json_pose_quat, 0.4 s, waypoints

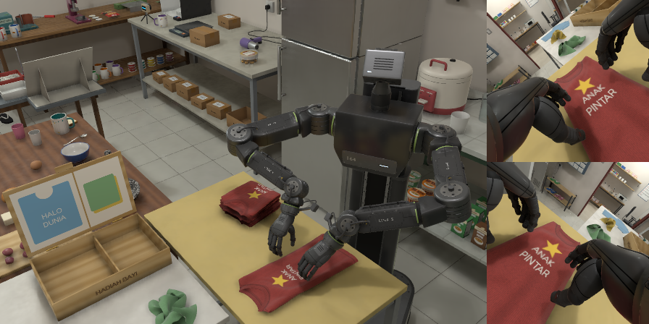R 495 -156 68, 7 16 -98, 96 -29 3, 52, tips 12 7 104, 18 71 105, 3 72 105, -11 72 102, -23 74 91. L 544 -50 67, -7 -16 -98, -84 54 -2, 53, tips 13 -6 104, 18 -72 105, 3 -72 105, -11 -73 102, -23 -74 92. Base. Camera 1569 319 1138, -74 -42 -53, -48 88 -4
{"right": {"position": [0.495, -0.156, 0.068], "rotation": [0.043, -0.799, -0.595, -0.078], "gripper": 0.052, "thumb": [0.012, 0.007, 0.104], "index": [0.018, 0.071, 0.105], "middle": [0.003, 0.072, 0.105], "ring": [-0.011, 0.072, 0.102], "little": [-0.023, 0.074, 0.091]}, "left": {"position": [0.544, -0.050, 0.067], "rotation": [0.070, 0.477, -0.875, 0.051], "gripper": 0.053, "thumb": [0.013, -0.006, 0.104], "index": [0.018, -0.072, 0.105], "middle": [0.003, -0.072, 0.105], "ring": [-0.011, -0.073, 0.102], "little": [-0.023, -0.074, 0.092]}, "base": [0.000, 0.000, 0.000]}

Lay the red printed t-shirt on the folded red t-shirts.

{"right": {"position": [0.489, -0.154, 0.021], "gripper": 0.053, "thumb": [0.012, 0.006, 0.104], "index": [0.018, 0.072, 0.105], "ring": [-0.011, 0.073, 0.102]}, "left": {"position": [0.539, -0.048, 0.020]}}
